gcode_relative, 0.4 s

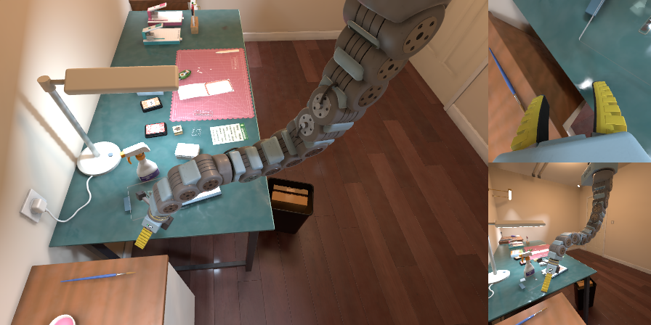R 429 -507 47, 28 -38 -88, -94 6 -33, 74. Base. Camera 661 -132 920, -57 -13 -81, -26 97 2

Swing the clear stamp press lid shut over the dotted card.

G91 G1 X-18.0 Y-58.6 Z0.0 A-5.2 B5.7 C13.4 S73.8
